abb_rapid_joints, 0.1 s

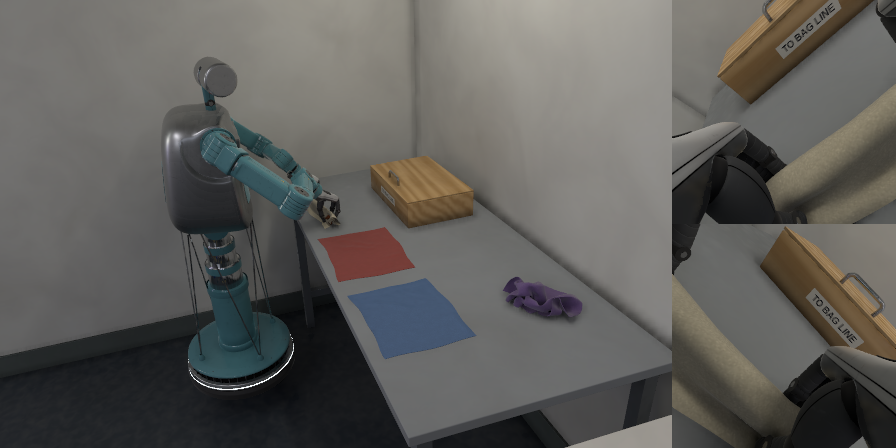R joints 57 35 -85 114 18 -75 74, 445 -88 15, -1 0 -100, 98 17 -1, 14, tips 16 21 124, 21 51 126, 5 49 125. L joints 50 31 -79 120 12 -96 88, 414 98 28, -2 -1 -100, -99 -17 2, 18, tips 12 -26 123, 21 -59 125, 4 -59 126. Torso joints 310. Base. Camera 26 -2023 963, 20 87 -44, 96 -26 -8
T_ROB_R: MoveAbsJ [57.3,34.6,-84.6,113.7,18.2,-74.9,74.4], vmax, fine, tool0;
T_ROB_R: g_MoveTo 13.8;
T_ROB_R: Set_thumb [16.1,21.4,124.3];
T_ROB_R: Set_index [21.4,51.5,126.0];
T_ROB_R: Set_middle [4.6,48.9,125.3];
T_ROB_L: MoveAbsJ [50.0,30.6,-78.6,119.8,12.2,-96.3,88.2], vmax, fine, tool0;
T_ROB_L: g_MoveTo 17.8;
T_ROB_L: Set_thumb [12.2,-26.1,123.2];
T_ROB_L: Set_index [20.8,-58.7,125.5];
T_ROB_L: Set_middle [4.0,-59.1,125.7];
Set_torso [310.1];
Set_base [0.0,0.0,0.0];

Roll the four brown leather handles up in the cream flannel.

T_ROB_R: MoveAbsJ [57.6,34.6,-84.4,113.9,18.8,-75.0,74.1], vmax, fine, tool0;
T_ROB_R: g_MoveTo 0.0;
T_ROB_R: Set_thumb [16.3,37.5,120.8];
T_ROB_R: Set_index [19.8,37.9,120.2];
T_ROB_R: Set_middle [4.7,45.3,123.4];
T_ROB_L: MoveAbsJ [49.1,30.8,-79.8,118.6,10.1,-95.0,88.9], vmax, fine, tool0;
T_ROB_L: g_MoveTo 2.9;
T_ROB_L: Set_thumb [15.1,-32.8,122.7];
T_ROB_L: Set_index [21.2,-53.9,124.5];
T_ROB_L: Set_middle [4.3,-56.7,124.5];
Set_base [0.2,0.0,0.0];
